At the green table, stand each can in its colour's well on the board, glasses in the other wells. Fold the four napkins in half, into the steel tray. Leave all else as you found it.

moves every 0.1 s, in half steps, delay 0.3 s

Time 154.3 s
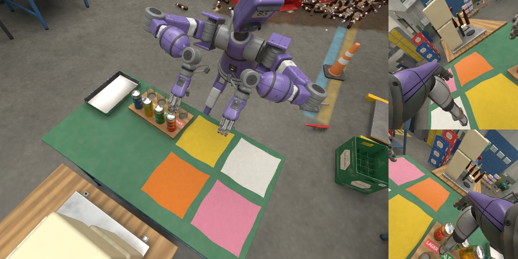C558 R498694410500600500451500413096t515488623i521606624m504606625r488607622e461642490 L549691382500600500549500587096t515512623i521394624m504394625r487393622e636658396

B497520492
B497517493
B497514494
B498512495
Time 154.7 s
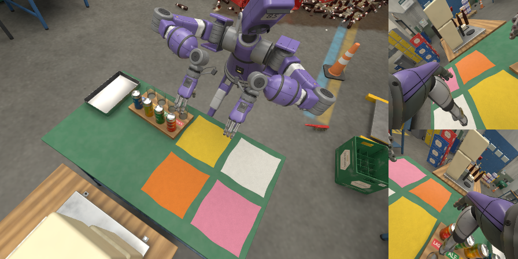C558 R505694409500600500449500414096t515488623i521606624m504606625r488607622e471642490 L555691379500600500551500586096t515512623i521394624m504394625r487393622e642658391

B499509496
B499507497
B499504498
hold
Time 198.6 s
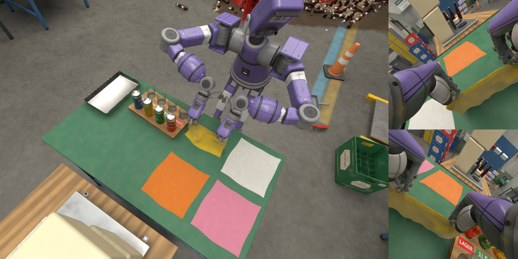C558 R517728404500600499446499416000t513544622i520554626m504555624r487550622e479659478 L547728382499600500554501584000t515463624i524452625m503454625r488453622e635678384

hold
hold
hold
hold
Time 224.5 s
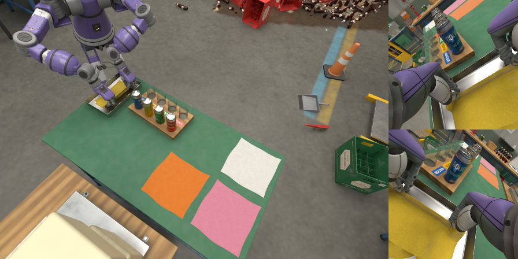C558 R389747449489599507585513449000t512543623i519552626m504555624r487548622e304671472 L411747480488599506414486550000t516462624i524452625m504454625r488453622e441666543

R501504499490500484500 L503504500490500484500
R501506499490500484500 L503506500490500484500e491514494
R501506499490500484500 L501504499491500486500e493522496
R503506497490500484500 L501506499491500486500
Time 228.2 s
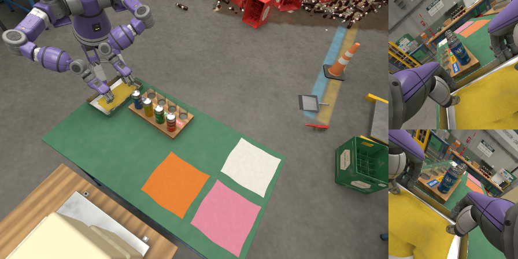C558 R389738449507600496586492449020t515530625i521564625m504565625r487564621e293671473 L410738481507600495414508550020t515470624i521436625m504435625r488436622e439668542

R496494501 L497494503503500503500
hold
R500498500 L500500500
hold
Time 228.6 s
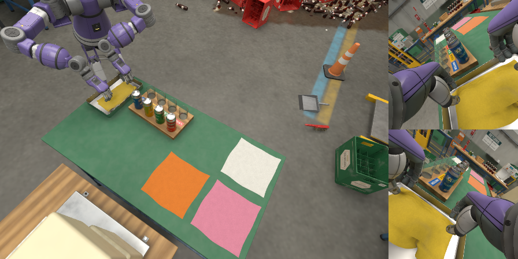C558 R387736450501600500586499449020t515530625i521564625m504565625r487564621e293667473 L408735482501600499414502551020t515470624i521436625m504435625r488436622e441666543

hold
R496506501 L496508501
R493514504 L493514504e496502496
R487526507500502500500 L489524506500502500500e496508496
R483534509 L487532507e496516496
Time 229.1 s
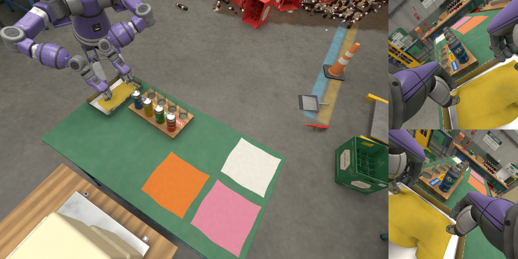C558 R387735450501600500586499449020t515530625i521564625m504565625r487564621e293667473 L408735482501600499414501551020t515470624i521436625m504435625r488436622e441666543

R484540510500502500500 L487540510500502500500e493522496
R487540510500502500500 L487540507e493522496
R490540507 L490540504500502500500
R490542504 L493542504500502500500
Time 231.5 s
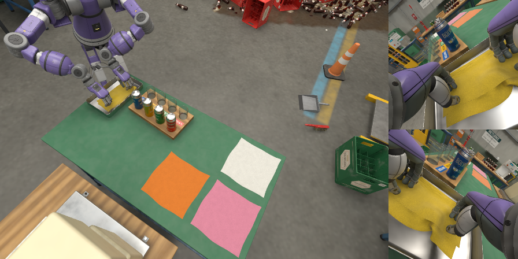C558 R381752454501600500585499447020t515530625i521564625m504565625r487564621e291675474 L403752485501600499415501553020t515470624i521436625m504435625r488436622e437676541

R494502503t499498499 L496502504t501501500
R494502503 L496502504
R494500503 L497502503
Lt500502501
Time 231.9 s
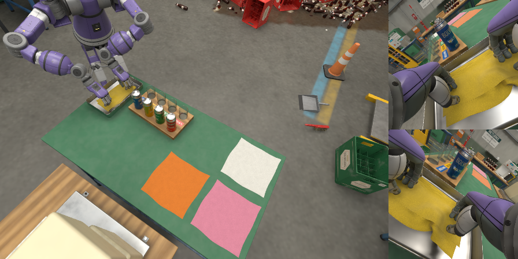C558 R380752455501600500585499447019t515531625i521564625m504565625r487564621e290675474 L402753486501600499415501553019t515470624i521436625m504435625r488436622e437676541

R500500500t500502500i500498500r500496500
Rt501509498i500495498m500498499r500495500 Lt500502501
Rt502515496i499491498m500496499
Rt502514496i499493498
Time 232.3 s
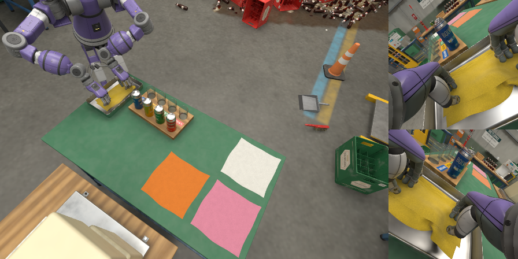C558 R379752455501600500585499447021t515529624i521564625m504565625r487564621e289675475 L402753486501600499415501553019t515470624i521436625m504435625r488436622e437677540

Rt499493502i500505501m500501501r500505500 Lt500503500
R500498500 L500500500
R500484500500502500500i501507502m500503501 L500484500500502500500
R500464500 L500462500500504500500
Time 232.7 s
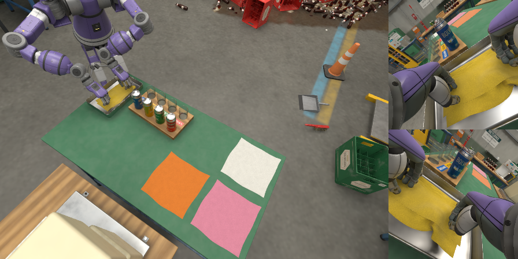C558 R379752455501600500585499447001t517543620i520556623m504561624r487560621e289675475 L401752486501600499415501553019t515470624i521436625m504435625r488436622e437677540

R499442501500504500500 L501436499500506500500t500499500
R497428503500506500500 L501420499500508500500e514448508
R496418501500508500500 L503412500500508500500e514440511
R497420503501508501500 L501412499501508501500e513444513
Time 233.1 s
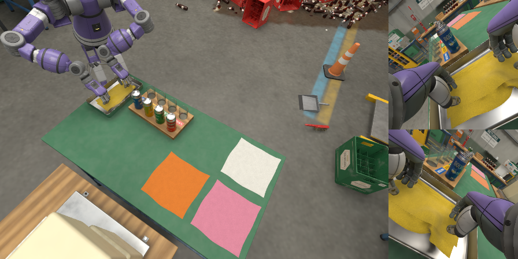C558 R379747455501600500584499446020t515530624i521564625m504564625r487565621e288674475 L401747486500600499416501555022t515472624i521436625m504435625r488436622e438674541

R499422501501506501500 L503412497501508501500e513448516
R500424500501506501500 L507414499503508500500e511450517
R507422501500506500500 L518416496501508499500e514452523
R516424501499508501500 L534422491500510500500e524462532
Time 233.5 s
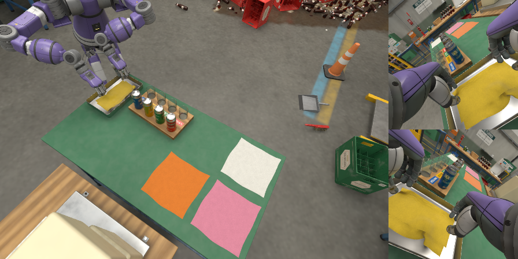C558 R378730456501600500581499441020t515530624i521564626m504564625r487565621e285667475 L402728486500600499420500560021t515471624i521436625m504435625r488436622e441663543

R530428498500512503500 L549434487500514500500e528466539
R544434498501516501500 L564444484500516500500
R555442498500518500500 L573452480500518500500
R562456497500520500500 L576464480500520500500
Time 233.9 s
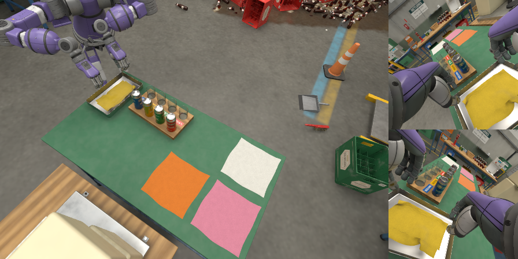C558 R381713456500600500577499436020t515530624i521564626m504564625r487565621e285660476 L407710484500600500424500566020t515471624i521436625m504435625r488436622e445653549

R569456496500522500500 L581464478500520500500
R569462498500520500500 L579468480500518500500
R561466498499518499500e571472505 L568472483500516500500
R549472498499514499500 L555478487500512500500e513496521
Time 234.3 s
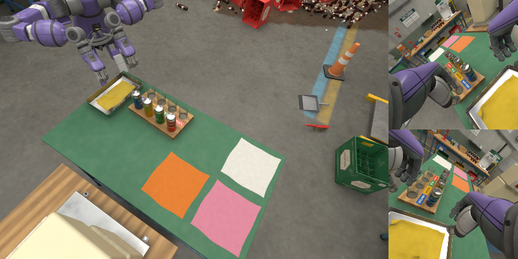C558 R393701455500600500567500426020t515530624i521564626m504564625r487565621e298653474 L423700480500600500434500576020t515471624i521436625m504435625r488436622e452649558

R537480497500512500500 L542482489499510499500
R527484498500508500500 L531484491499508499500
R513496499 L516496496
R503498500499502499500 L504498499
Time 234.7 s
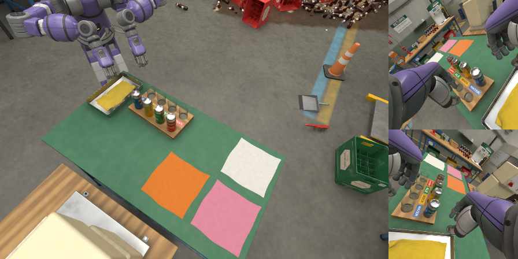C558 R405694455500600500558500418020t515530624i521564626m504564625r487565621e313647474 L437694476500600500443500582020t515471624i521436625m504435625r488436622e456649565

hold
hold
hold
R501500499 B500502499
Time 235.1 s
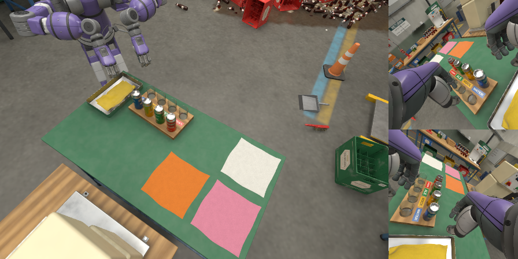C558 R408693455500600500555500416020t515530624i521564626m504564625r487565621e318646475 L440693476500600500445500584020t515471624i521436625m504435625r488436622e457649566

B500504497
R501500501 B501507494
B501510491
B501514489
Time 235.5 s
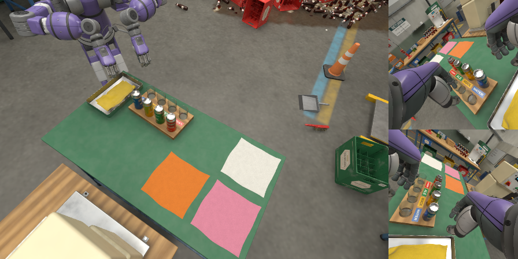C558 R408693454501600500555500416020t515530624i521564626m504564625r487565621e318646475 L440693476500600500445500584020t515471624i521436625m504435625r488436622e457649566

B502517487
B502519484
B502521482
B503524480
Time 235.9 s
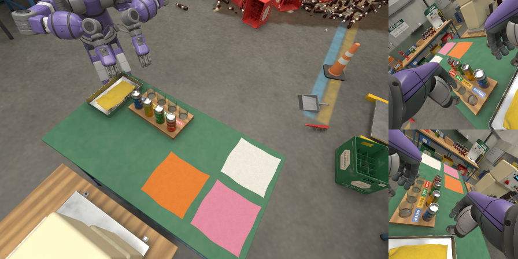C558 R408693455501600500552500415020t515530624i521564626m504564625r487565621e319646478 L441693475500600500448500585020t515471624i521436625m504435625r488436622e460649565

B503526479
B503529477
B504531475
B504532473
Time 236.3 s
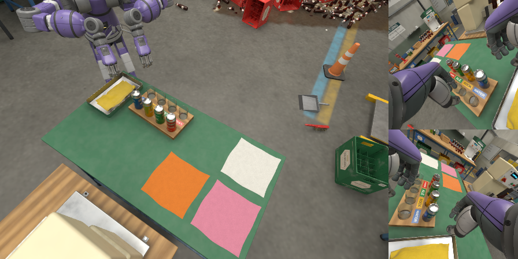C558 R409693456501600500547500412020t515530624i521564626m504564625r487565621e321646483 L443693474500600500453500588020t515471624i521436625m504435625r488436622e467649563

B504533472
B504535471
B504537470
B504538469
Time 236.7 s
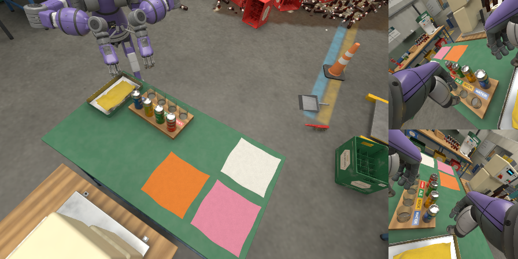C558 R411693457501600500540500409020t515530624i521564626m504564625r487565621e325646491 L446693473500600500460500592020t515471624i521436625m504435625r488436622e477649559

B505538469
B505539468
B505539468
B505539467
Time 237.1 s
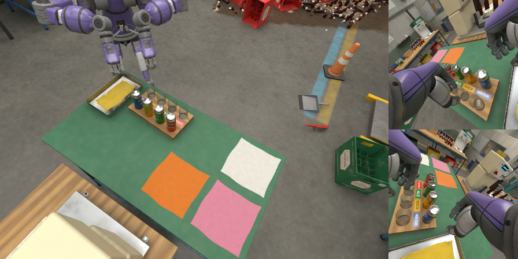C558 R414693458501600500532500405020t515530624i521564626m504564625r487565621e331646500 L450693471500600500468500595020t515471624i521436625m504435625r488436622e488649554

B505539468
B504538469
B504539468
B504538469
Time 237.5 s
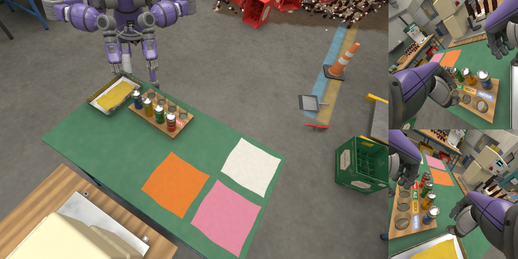C558 R416693459501600500522500402020t515530624i521564626m504564625r487565621e338646508 L453693468500600500478500598020t515471624i521436625m504435625r488436622e499649547

B505537470
B505535471
B504533472
B503531474
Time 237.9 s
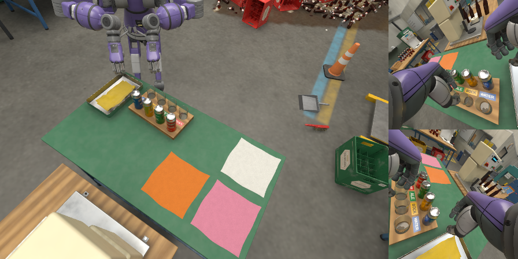C558 R418693460501600500513500401020t515530624i521564626m504564625r487565621e345646517 L456693465500600500487500599020t515471624i521436625m504435625r488436622e510649540

B503530476
B503527478
B503525479
B503523481
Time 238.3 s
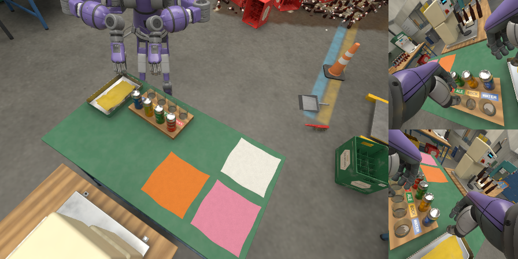C558 R420693460501600500505500400020t515530624i521564626m504564625r487565621e352646523 L459693462500600500495500600020t515471624i521436625m504435625r488436622e518649532

B502521483
B502519485
B502515487
B501512490
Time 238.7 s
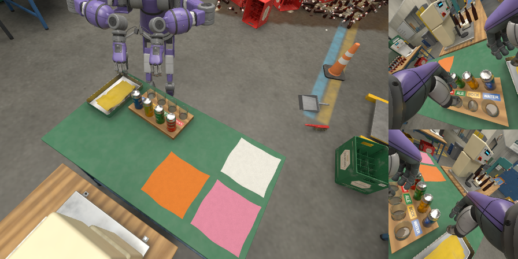C558 R422693460501600500498500400020t515530624i521564626m504564625r487565621e358646527 L460693460500600500502500600020t515471624i521436625m504435625r488436622e525649526

B501509492
B500506495
B500503497
B500502499
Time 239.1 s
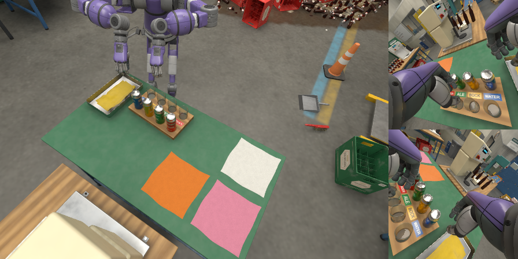C558 R423693460500600500495500400020t515530624i521564626m504564625r487565621e362646530 L461693458500600500505500600020t515471624i521436625m504435625r488436622e528649522

B501502499
B502504499
B503506498
B504509497
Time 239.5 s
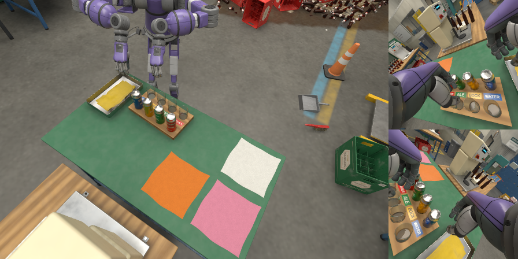C558 R423693460500600500494500400020t515530624i521564626m504564625r487565621e363646530 L461693458500600500506500600020t515471624i521436625m504435625r488436622e529649521

B505511495
B506512495
B507514494
B508516493
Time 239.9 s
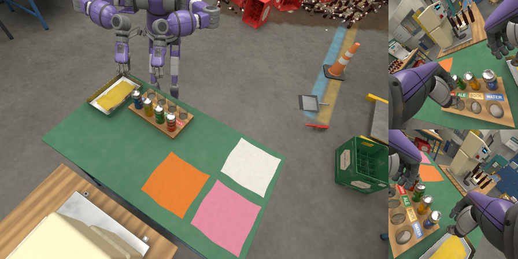C558 R425693459501600500493500400020t515530624i521564626m504564625r487565621e365646530 L463693457500600500507500600020t515471624i521436625m504435625r488436622e531649519

B509518492
B510520492
B511522491
B512524491
